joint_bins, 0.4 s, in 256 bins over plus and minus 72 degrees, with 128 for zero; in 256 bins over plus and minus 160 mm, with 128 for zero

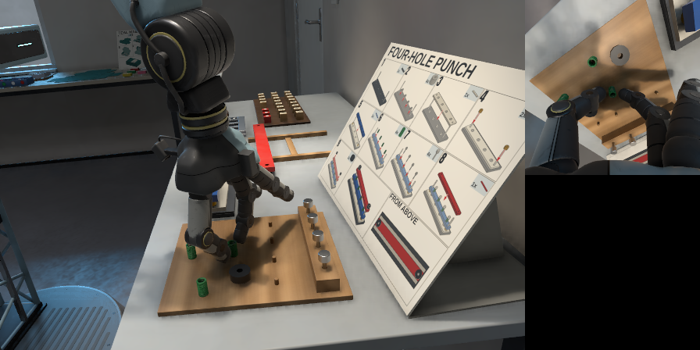R joints 35 55 9 98 -3 27 -87, 677 -298 39, 6 9 -99, 50 86 10, 21, tips 0 -24 176, 30 119 162, 0 21 178, -30 123 159. Torso joints 591. Base. Camera 768 -801 360, -7 91 -40, 100 4 -8

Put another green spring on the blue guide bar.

128 128 128 128 128 128 128 19 128 133 128 128 128 128 128 124 128 128 128 128 128 128 128 128
